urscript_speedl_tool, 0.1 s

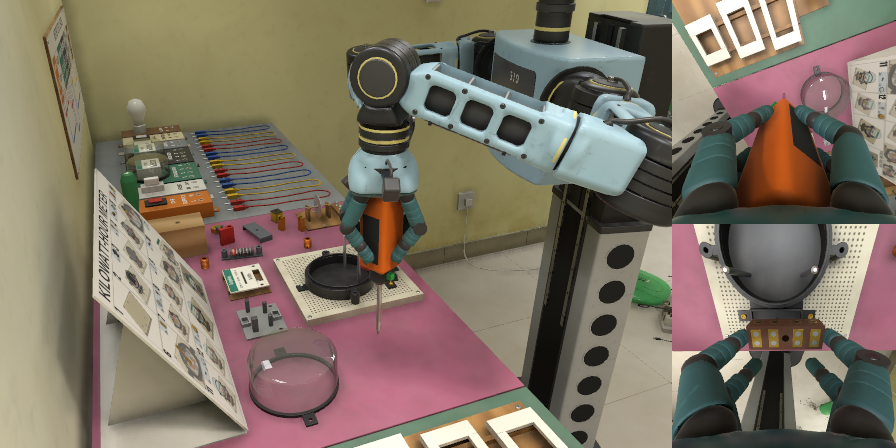R 93 512 990, 0 100 1, -36 -1 93, 72, tips 19 -42 131, 19 46 131, -19 33 131, -19 -34 131. L 53 354 641, 0 100 0, -100 0 -2, 19, tips 19 18 130, 19 -18 130, -19 -17 130, -19 17 130. Base. Camera 612, -1 45 89, 100 1 0

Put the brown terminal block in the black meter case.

speedl(in_tool([-0.004, 0.002, 0.021, 0.00, 0.00, 0.00]), a=5) # right
rq_move(124) # right
set_thumb([0.000, 0.000, 0.000]) # right
set_index([0.000, 0.012, -0.001]) # right
set_middle([0.000, 0.018, 0.000]) # right
set_ring([0.000, -0.018, 0.001]) # right
speedl(in_tool([0.000, 0.000, 0.000, 0.00, 0.00, 0.00]), a=5) # left
rq_move(245) # left
set_thumb([0.000, 0.000, 0.000]) # left
set_index([0.000, 0.000, 0.000]) # left
set_middle([0.000, 0.000, 0.000]) # left
set_ring([0.000, 0.000, 0.000]) # left
set_base([0.000, 0.000, 0.00])
